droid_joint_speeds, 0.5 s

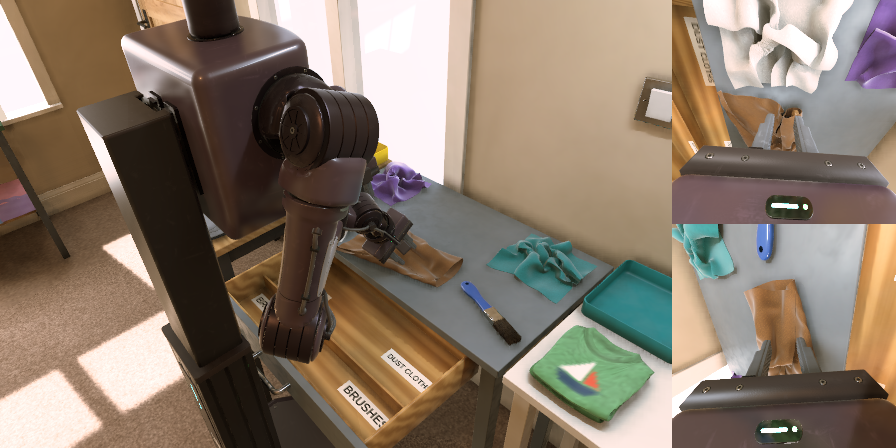R joints -22 2 -43 110 55 -47 -107, 371 -45 867, 56 0 -83, -83 0 -56, 36. L joints 26 40 -43 102 -80 -39 33, 419 149 887, 10 -18 -98, 99 0 10, 28. Torso joints 847. Base. Camera -241 -683 1613, 45 67 -59, 78 -61 -10

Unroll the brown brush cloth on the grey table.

[-0.04, -0.03, -0.06, -0.09, -0.02, 0.23, 0.08, 0.68, 0.00, 0.00, 0.00, 0.00, 0.00, 0.00, 0.00, 0.75, 0.001, 0.000, 0.000, 0.000]
